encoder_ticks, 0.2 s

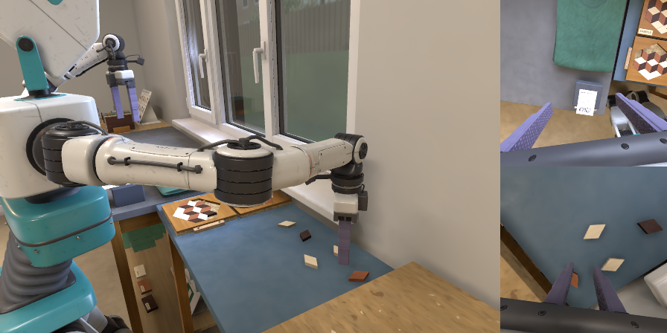R joints 83 65 -89 69 -90 83 -115, 496 -511 48, 0 1 -100, 87 49 1, 40. L joints 126 63 -96 100 -68 113 -140, 399 347 316, 0 0 -100, 0 -100 0, 128. Torso joints 336. Base. Camera -97 -848 505, 64 69 -33, 72 -69 -6
2989,2791,1033,2837,1020,2996,736,40,3484,2767,956,3183,1269,3332,456,128,336,0,0,2048

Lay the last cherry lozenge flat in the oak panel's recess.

2975,2781,1035,2757,1022,2986,603,40,3484,2768,956,3183,1269,3333,455,128,336,0,0,2048
